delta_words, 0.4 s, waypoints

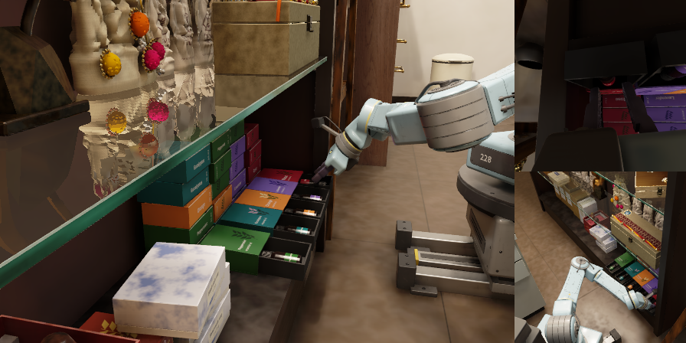R 153 364 1101, -62 74 27, -27 12 -95, 30. Base. Camera 417, 0 31 95, 100 0 0

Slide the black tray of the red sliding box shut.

R right 41 up 15 near 23 tipnear 6 cw 3 tipright 12 close 20 B500500500
